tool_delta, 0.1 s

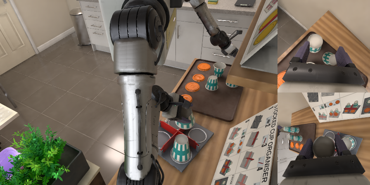R 125 630 575, 75 66 8, -26 40 -88, 61. L 535 720 1113, 74 67 -6, 1 -10 -100, 77. Base. Camera 896, -7 65 75, 99 11 0

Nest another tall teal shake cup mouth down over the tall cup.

R504513495487500486499 L511477527508502506500 B500500500
